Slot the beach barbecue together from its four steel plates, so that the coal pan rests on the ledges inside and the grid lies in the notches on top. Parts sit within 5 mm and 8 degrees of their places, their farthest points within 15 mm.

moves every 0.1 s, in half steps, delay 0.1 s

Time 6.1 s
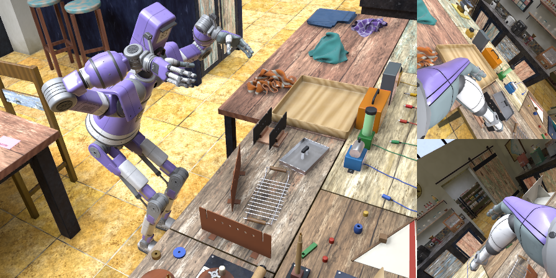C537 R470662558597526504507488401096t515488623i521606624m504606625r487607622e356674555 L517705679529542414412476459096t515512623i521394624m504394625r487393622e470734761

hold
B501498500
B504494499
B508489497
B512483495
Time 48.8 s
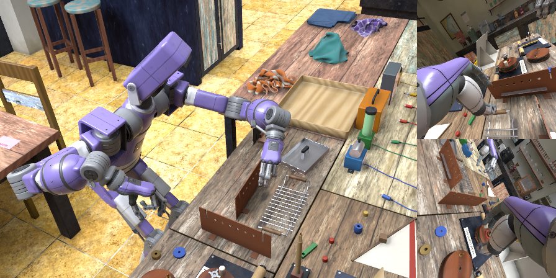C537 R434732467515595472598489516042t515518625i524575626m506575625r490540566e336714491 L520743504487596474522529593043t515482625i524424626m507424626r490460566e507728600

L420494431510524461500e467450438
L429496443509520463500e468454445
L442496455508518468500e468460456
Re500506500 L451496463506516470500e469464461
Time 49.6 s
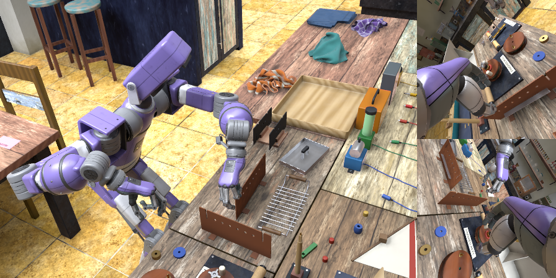C537 R434732467516595472598489516042t515518625i524575626m506575625r490540566e336714491 L498741485523596483551503586043t515482625i524424626m507424626r490460566e496714583

L495498495
hold
L500500500
hold
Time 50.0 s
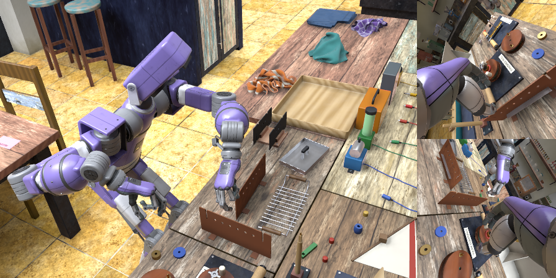C537 R434732467515595472598489516042t515518625i524575626m506575625r490540566e337715491 L496741484527595483553500585043t515482625i524424626m507424626r490460566e495713582

hold
L500506500
L500516500e504500507
Re496498503 L500534500500502500500e506498507
L500550502e511500514
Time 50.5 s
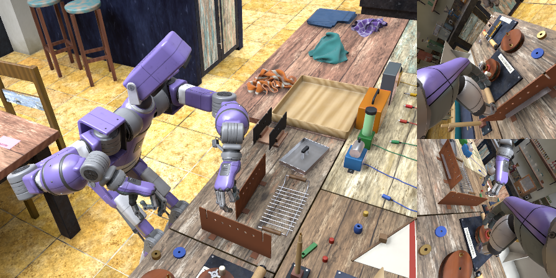C537 R434732467515595472598489516042t515518625i524575626m506575625r490540566e336714491 L496743484527595483553500585043t515482625i524424626m507424626r490460566e495713582

L500564502e510518510
Re500502500 L500556500e508524507
L498544500500500502500e505522503
L500526502
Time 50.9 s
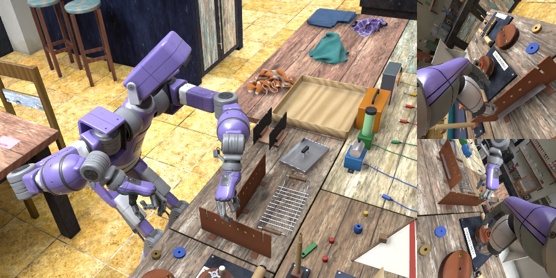C537 R434733467515595472598489516042t515518625i524575626m506575625r490540566e336714491 L496755484527595483553500585043t515482625i524424626m507424626r490460566e497715584

L500508500
hold
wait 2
L500504500t500494500i500506500m500506500
L500510500
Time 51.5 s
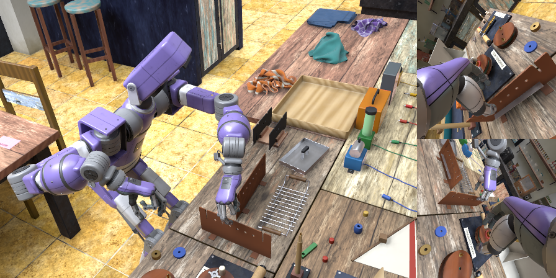C537 R434732467515595472598489516042t515518625i524575626m506575625r490540566e336715491 L496757484526595483553500585042t515482625i524425626m507424626r490460566e498717584

L500520500t500494500i500506500m500506500
L500526500t500495500i500506500m500507499
L500532500t500495500i500506500m500507500
L500534500t500495500i500506500m500506500
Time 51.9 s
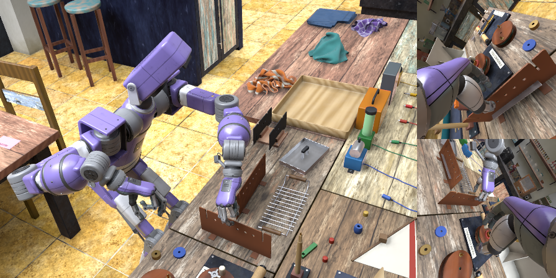C537 R434732467515595472598489516042t515518625i524575626m506575625r490540566e336715491 L496761484526595483553500585026t515474625i524433626m507434626r490460566e498720584

L500532500500500498500t500495500i500506500m500506500
L500530500t500495500i500506500m500506500
L500524500t500495500i500506500m500506500
L500516500t500495500i500506500m500506500
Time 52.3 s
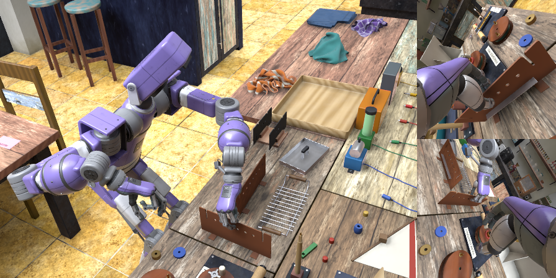C537 R434732467515595472598489516042t515518625i524575626m506575625r490540566e336715491 L496767484527595483553500585014t515469625i524440626m507440626r490460566e498723584

Lt500494500i500507500m500506500
Lt500494499i499506499m500506499
Lt500494500i499503499m500501499
hold
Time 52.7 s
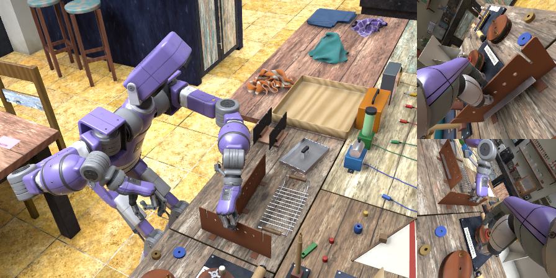C537 R434732467515595472598489516042t515518625i524575626m506575625r490540566e336715491 L496769484527595483553500585000t515462625i524447626m507447626r490460566e498724584

Lt501489496i498508497m499507496r500500499
Lt502479490i497514494m498514493r500500497
Lt504472485i495519492m498518491
L500500500i495517492r500500497
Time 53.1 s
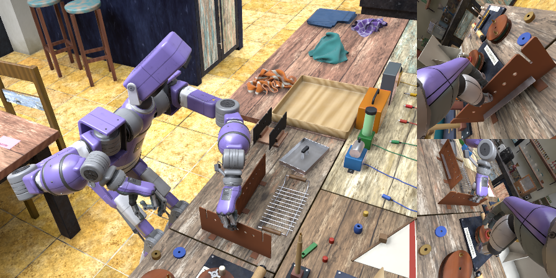C537 R434732467515595472598489516042t515518625i524575626m506575625r490540566e336715491 L496769484527595483553500585000t515460624i524447626m506447625r490460564e498724584

Li494516493r500500497
Lt503470485m499514492
Li492513494r500503501
Li494510495
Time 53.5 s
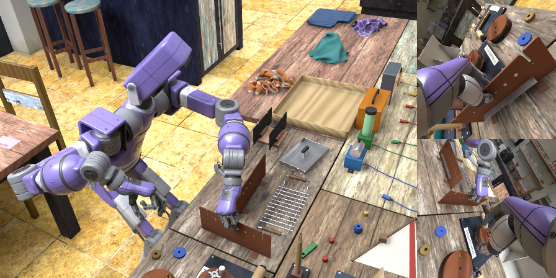C537 R434732467515595472598489516042t515518625i524575626m506575625r490540566e336715491 L496769484527595483553500585000t516461624i527450625m507449625r490460561e498724584

hold
Lt503471486i496510496r501503502
Lm497513493
Lr501502503
hold
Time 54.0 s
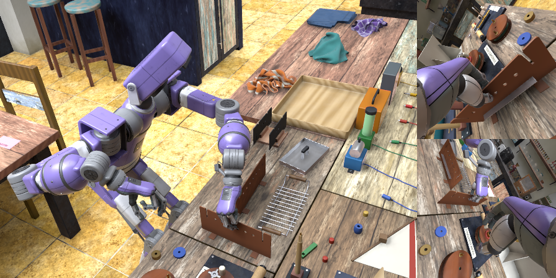C537 R434732467515595472598489516042t515518625i524575626m506575625r490540566e336715491 L496769484527595483553500585000t515461624i525449626m503449625r491465564e498724585

hold
hold
hold
L502492498
L500484498
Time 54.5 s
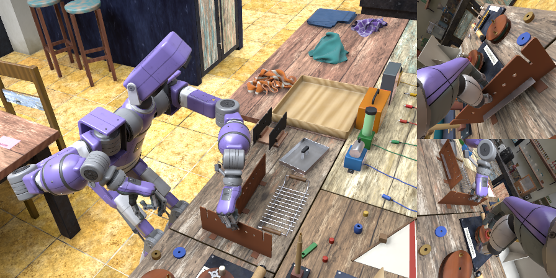C537 R434732467515595472598489516042t515518625i524575626m506575625r490540566e336715491 L496769484527595483554500584000t514461624i524449626m501449625r491466566e498724584

L500470498
L500456498
L498452500
L495452503
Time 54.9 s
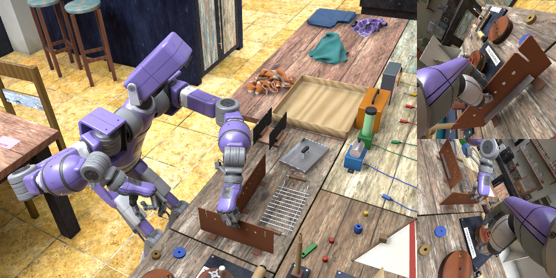C537 R434733467515595472598489516042t515518625i524575626m506575625r490540566e336715491 L497765484527595484553500585000t516461624i525447626m502450625r491466566e498723584

L496466503e500482502
L498478500r500502501e500486500
Le500494498
hold
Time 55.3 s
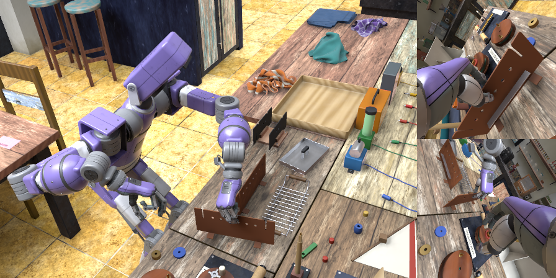C537 R434733467515595472598489516042t515518625i524575626m506575625r490540566e337715491 L496762484527595484553500585000t517460624i525446627m502451625r491467567e498720584

L496486503
L497482505500502500500i496512495
L496474511500506500500
L497456523500514500500
